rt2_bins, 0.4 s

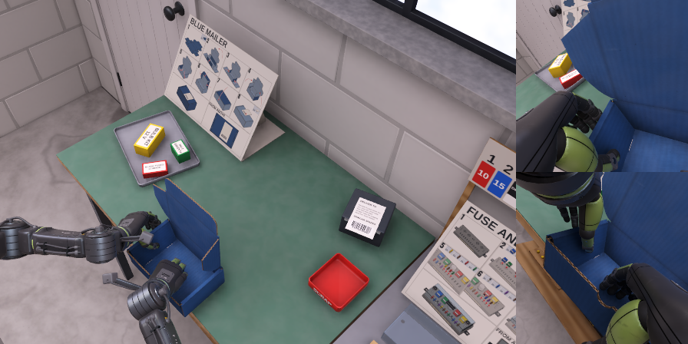R 435 46 868, -5 23 -97, 90 44 6, 76, tips 15 2 125, 21 92 126, 4 93 125, -12 93 122, -28 94 108. L 498 157 896, 32 -14 -94, -67 -73 -13, 38, tips 19 -25 124, 20 -78 126, 4 -78 125, -12 -82 121, -28 -86 110. Base. Camera 236 -541 2012, 43 47 -77, 74 -67 0

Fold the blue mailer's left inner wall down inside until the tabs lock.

0 128 128 128 128 128 128 50 128 128 128 128 128 128 128 128 128 128 128 128 128 128 128 129 125 117 119 137 141 111 127 131 127 128 131 128 128 130 128 128 129 128 128 131 128 128 128 128
